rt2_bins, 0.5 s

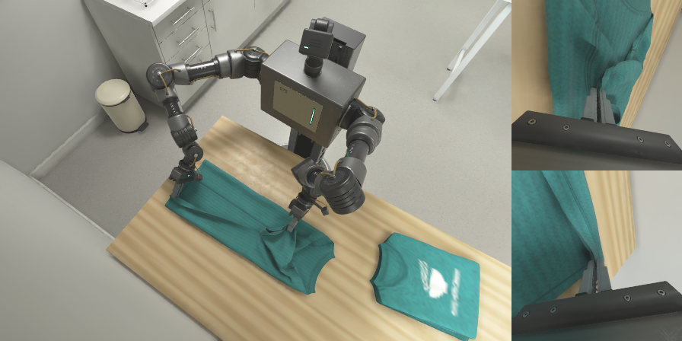R 657 -234 816, 78 7 -62, 62 1 79, 4. L 479 239 817, 66 6 -75, 75 -2 66, 4. Base. Camera 812 330 1937, -36 -29 -89, -61 80 -1

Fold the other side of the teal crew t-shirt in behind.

0 129 128 134 126 144 127 176 127 128 132 127 139 128 194 128 128 128
